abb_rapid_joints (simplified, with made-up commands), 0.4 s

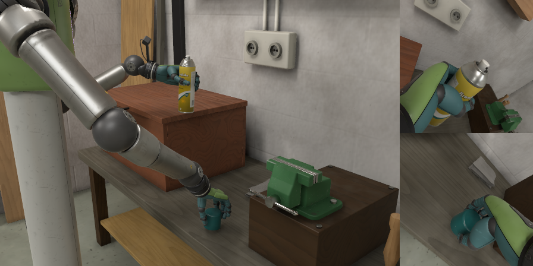R joints 42 22 -91 63 34 -19 27, 508 -54 47, 0 0 -100, 73 68 0, 49, tips 14 22 124, 21 86 127, 5 86 126, -12 83 122, -28 85 109. L joints -15 16 -2 135 17 -42 78, 474 163 447, 57 -75 -32, -80 -60 -1, 23, tips 14 -26 122, 21 -65 124, 4 -63 124, -13 -71 121, -27 -78 109. Camera 380 -1148 693, 8 95 -31, 100 -9 -1
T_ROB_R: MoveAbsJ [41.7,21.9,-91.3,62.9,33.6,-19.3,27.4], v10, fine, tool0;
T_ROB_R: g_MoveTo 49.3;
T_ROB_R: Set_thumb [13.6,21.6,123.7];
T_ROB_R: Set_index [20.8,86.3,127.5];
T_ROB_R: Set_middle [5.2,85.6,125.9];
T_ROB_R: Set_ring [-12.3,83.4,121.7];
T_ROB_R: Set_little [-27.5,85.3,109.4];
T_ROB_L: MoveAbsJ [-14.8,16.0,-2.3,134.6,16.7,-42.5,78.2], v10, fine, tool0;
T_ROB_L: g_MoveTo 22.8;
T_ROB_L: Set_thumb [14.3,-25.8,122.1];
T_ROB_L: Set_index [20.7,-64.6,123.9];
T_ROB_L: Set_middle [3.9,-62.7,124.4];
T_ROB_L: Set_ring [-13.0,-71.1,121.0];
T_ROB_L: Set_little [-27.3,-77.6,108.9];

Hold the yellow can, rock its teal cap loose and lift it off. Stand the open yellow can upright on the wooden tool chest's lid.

T_ROB_R: MoveAbsJ [41.3,20.0,-92.4,58.6,35.1,-16.7,26.4], v50, fine, tool0;
T_ROB_R: g_MoveTo 34.0;
T_ROB_R: Set_thumb [16.6,56.6,111.7];
T_ROB_R: Set_index [19.2,74.6,127.4];
T_ROB_R: Set_middle [5.4,60.1,119.0];
T_ROB_R: Set_ring [-12.3,83.3,121.6];
T_ROB_L: MoveAbsJ [-17.8,23.1,11.3,135.9,24.0,-42.4,81.8], v300, fine, tool0;
T_ROB_L: g_MoveTo 7.5;
T_ROB_L: Set_thumb [17.2,-57.8,111.2];
T_ROB_L: Set_index [20.3,-44.8,117.9];
T_ROB_L: Set_middle [4.4,-55.7,121.4];
T_ROB_L: Set_ring [-12.4,-65.8,119.8];
T_ROB_L: Set_little [-26.9,-72.6,108.9];
